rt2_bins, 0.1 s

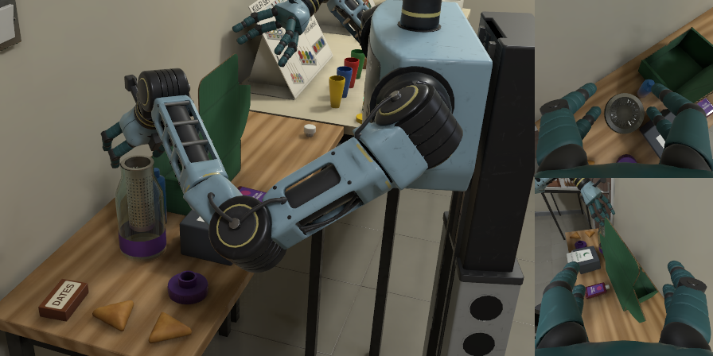R 334 -385 323, 63 62 -46, 74 -66 14, 112, tips 19 -66 131, 19 66 131, -19 66 131, -19 -66 131. L 545 -50 221, 40 -51 -76, -79 -61 0, 71, tips 19 44 131, 19 -44 131, -19 -41 131, -19 42 131. Base. Camera 219 1139 827, 5 -88 -48, -100 -7 2

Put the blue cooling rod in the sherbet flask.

0 128 128 128 128 128 128 0 128 128 128 128 128 128 128 128 128 128 128 128 128 128 129 128 128 127 91 128 128 128 128 128 128 128 128 128 128 128 128 128 128 128
